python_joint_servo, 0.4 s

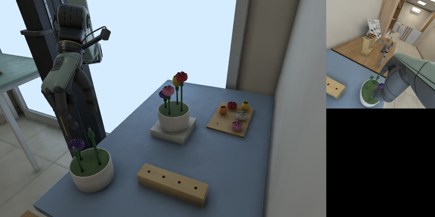R joints 49 7 120 -15 -90 42, 404 -411 223, 25 0 -97, -1 -100 0, 33, tips 20 20 149, 20 92 150, 8 52 89, -13 48 79. Torso joints 732. Camera 802 -736 525, -37 76 -53, 91 41 -5
arm.servo_j([0.854, 0.114, 2.098, -0.257, -1.568, 0.726])
arm.gripper.move(0.033)
arm.move_thumb(0.020, 0.020, 0.149)
arm.move_index(0.020, 0.092, 0.150)
arm.move_middle(0.008, 0.052, 0.089)
arm.move_ring(-0.013, 0.048, 0.079)
torso.move(0.732)

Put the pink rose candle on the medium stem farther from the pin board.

arm.servo_j([0.643, 0.182, 2.129, -0.349, -1.688, 0.850])
arm.move_thumb(0.020, 0.021, 0.149)
arm.move_ring(-0.013, 0.048, 0.080)
